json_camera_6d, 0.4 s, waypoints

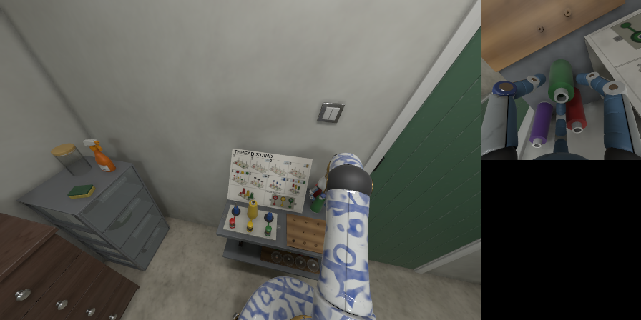R 418 202 833, -1 77 64, -38 -59 71, 56, tips 0 -36 147, 31 18 147, -31 18 146. Base. Camera 785, 0 -76 -65
{"arm": {"position": [0.418, 0.202, 0.833], "rotation": [-0.924, 0.238, -0.298, -0.381, -0.593, 0.709], "gripper": 0.056, "thumb": [0.000, -0.036, 0.147], "index": [0.031, 0.018, 0.147], "middle": [-0.031, 0.018, 0.146]}, "base": [0.000, 0.000, 0.000]}

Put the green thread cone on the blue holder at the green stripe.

{"arm": {"position": [0.418, 0.203, 0.834], "rotation": [-0.924, 0.239, -0.298, -0.381, -0.594, 0.708], "gripper": 0.047, "thumb": [0.000, -0.030, 0.147], "index": [0.026, 0.016, 0.147], "middle": [-0.027, 0.016, 0.146]}, "base": [0.000, 0.000, 0.000]}
